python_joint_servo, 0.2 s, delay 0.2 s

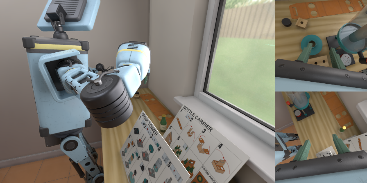R joints 105 88 -78 139 -71 69 -10, 304 -268 395, 29 48 -83, 88 -48 3, 65. L joints 5 34 6 125 -124 83 -20, 395 292 184, 49 -42 -77, -64 -77 1, 51. Torso joints 521. Base. Camera -50 -870 641, 46 79 -40, 86 -51 -1
right.servo_j([1.825, 1.543, -1.368, 2.420, -1.232, 1.209, -0.179])
right.gripper.move(0.065)
left.servo_j([0.087, 0.590, 0.112, 2.189, -2.173, 1.457, -0.344])
left.gripper.move(0.051)
torso.move(0.521)
base.move(0.000, 0.000, 0.000)

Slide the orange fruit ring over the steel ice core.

right.servo_j([1.873, 1.932, -1.464, 2.354, -1.100, 1.160, -0.421])
left.servo_j([0.088, 0.590, 0.111, 2.189, -2.174, 1.458, -0.343])
